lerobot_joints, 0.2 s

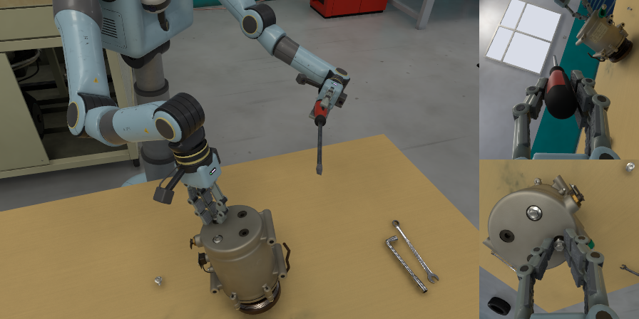R joints 40 37 79 36 -103 -94, 569 -498 222, 27 2 -96, -96 5 -27, 14. L joints 55 -9 21 97 -78 -4, 638 -83 253, 11 -98 14, -22 -17 -96, 30. Torso joints 461. Camera 851 -938 824, -35 67 -65, 88 47 1
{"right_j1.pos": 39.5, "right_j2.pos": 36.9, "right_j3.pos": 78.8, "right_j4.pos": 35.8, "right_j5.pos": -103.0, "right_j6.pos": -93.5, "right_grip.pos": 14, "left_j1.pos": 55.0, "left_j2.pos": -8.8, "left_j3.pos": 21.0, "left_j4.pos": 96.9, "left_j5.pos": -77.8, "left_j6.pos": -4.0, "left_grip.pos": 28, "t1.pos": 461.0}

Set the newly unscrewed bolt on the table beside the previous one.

{"right_j1.pos": 39.4, "right_j2.pos": 36.9, "right_j3.pos": 79.1, "right_j4.pos": 35.8, "right_j5.pos": -102.9, "right_j6.pos": -125.1, "right_grip.pos": 10, "left_j1.pos": 55.0, "left_j2.pos": -8.8, "left_j3.pos": 20.9, "left_j4.pos": 97.0, "left_j5.pos": -77.9, "left_j6.pos": -4.2, "left_grip.pos": 1, "t1.pos": 461.0}
